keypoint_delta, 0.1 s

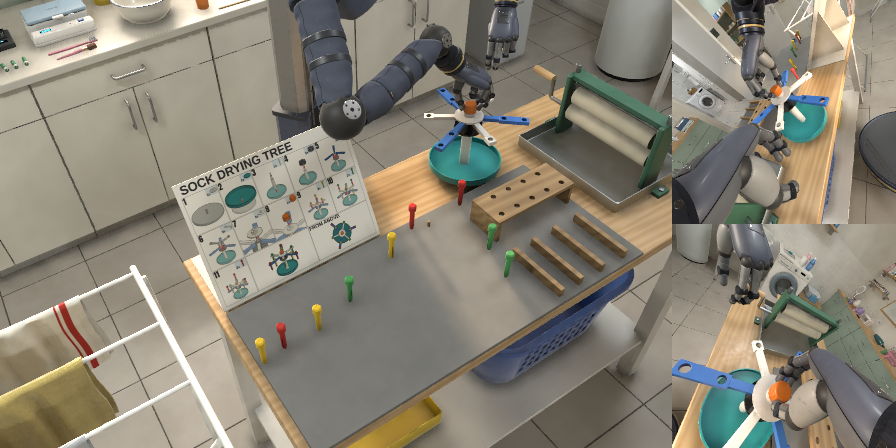R 286 923 1324, 0 100 0, 99 0 16, 23, tips 15 28 124, 24 66 125, 6 67 125, -10 42 56, -22 42 51. L 376 922 1525, 0 100 0, 22 0 98, 35, tips 15 -22 124, 23 -72 125, 6 -72 125, -10 -40 66, -21 -39 60. Base. Camera 1984, -4 71 71, 100 5 0

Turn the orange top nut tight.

R500500500515500511485500484t502516495i499491498m500492498r500500500l501499501 L500500500t500500500i500500500m500500500r500500500l500500500 B500500500
